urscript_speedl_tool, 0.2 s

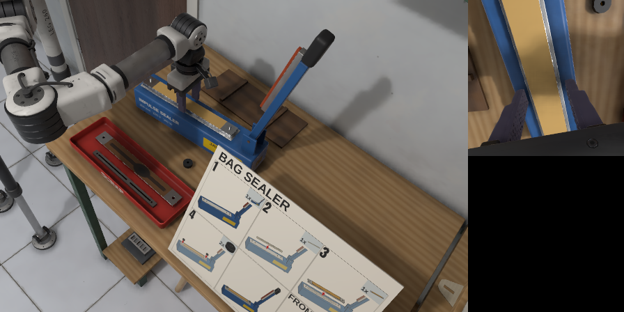R -45 814 766, 1 100 0, -57 1 -82, 46. Base. Camera 1725, 7 81 59, 100 -9 0

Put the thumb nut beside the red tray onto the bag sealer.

speedl(in_tool([0.060, 0.108, -0.047, 0.00, 0.00, 0.00]), a=5)
rq_move(147)
set_base([0.000, 0.000, 0.00])
